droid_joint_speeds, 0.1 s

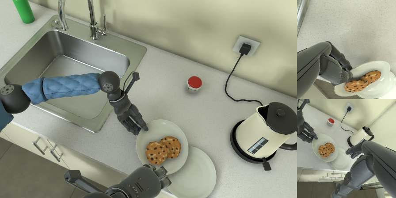R joints 127 28 -80 105 86 -98 76, 491 -82 1194, 0 0 -100, 100 0 0, 96, tips 17 -13 122, 29 106 124, 6 107 125, -18 107 121. L joints 93 29 -78 64 106 -74 130, 670 95 991, 14 -93 -34, 4 -33 94, 0, tips 17 -34 124, 24 -50 124, 6 -50 124, -12 -45 119. Torso joints 302. Camera 403 -159 1794, 38 36 -85, 76 -64 7

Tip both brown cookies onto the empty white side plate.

[0.00, 0.00, 0.00, 0.00, 0.00, 0.00, 0.00, 0.00, 0.000, 0.000, 0.000, 0.000, 0.000, 0.000, 0.000, 0.000, 0.000, 0.000, 0.000, 0.000, 0.03, -0.01, 0.02, 0.00, 0.00, -0.03, 0.03, 1.00, 0.000, 0.000, 0.000, 0.000, 0.000, 0.000, 0.000, 0.000, 0.000, 0.000, 0.000, 0.000, 0.000]
